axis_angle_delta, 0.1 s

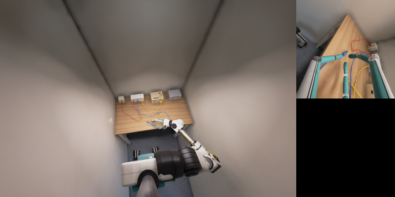R 414 -121 55, 34 76 -56, 90 -10 42, 23, tips 0 -18 200, 16 9 199, -15 9 200. Base. Camera 38 -20 1225, 50 -6 -86, -14 -99 -1

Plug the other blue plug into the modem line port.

position: 1.8 3.9 -1.7; rotation: -0.92 -0.18 -0.34 0.1; gripper: 2.4; thumb: 0.0 0.0 0.0; index: 0.0 0.0 0.0; middle: 0.0 0.0 0.0
base: 0.0 0.0 0.0
